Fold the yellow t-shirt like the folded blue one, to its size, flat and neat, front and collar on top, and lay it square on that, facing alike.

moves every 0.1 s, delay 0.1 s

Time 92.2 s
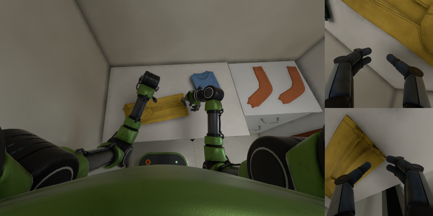C566 R546695339497600504590504457033t500474646i512524647m488524647e558653244 L490689364521585548427547450033t500526645i512476646m488476647e457650269

R500503497500490500500 L519501505496481484500
R500503497500491500500 L518501504495482485500
R500503498 L512501502496487489500
R500501498500496500500
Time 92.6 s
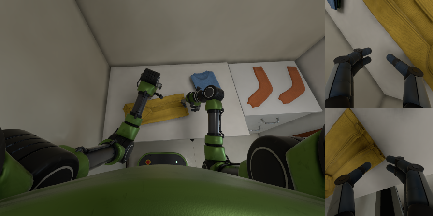C566 R547696339497600503594504467033t500474646i512524647m488524647e558653245 L496690366525583549448555435033t500526645i512476646m488476647e458649272

hold
hold
hold
hold
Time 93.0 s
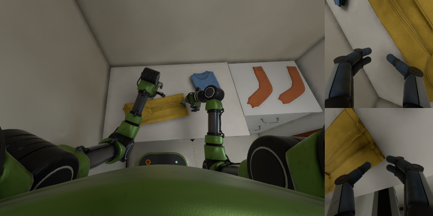C566 R547697338497600503595504469033t500474646i512524647m488524647e558653245 L497690366526583549453555432033t500526645i512476646m488476647e458649272

R500501499501497500500 L505500500498494496500
R500503498501494500500 L510501501495488492500
R500504497501492500500 L513501502493483489500
R500505497500491500500 L513501502492481489500
R499505497500490501500 L511502501491480490500
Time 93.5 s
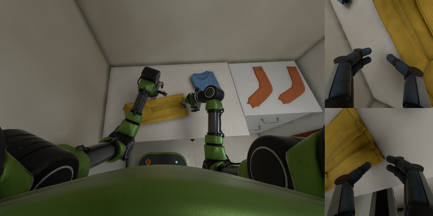C566 R547698338497600504597504475033t500474646i512524647m488524647e558653246 L500691367527583548466555424033t500526645i512476646m488476647e459648275

R499505497501490501500 L509502501491479491500
R500505497501490500500 L507503501490478493500
R500505497501490500500t500501500 L504503502491478496500
R500506497500490500500 L500504502491478498500
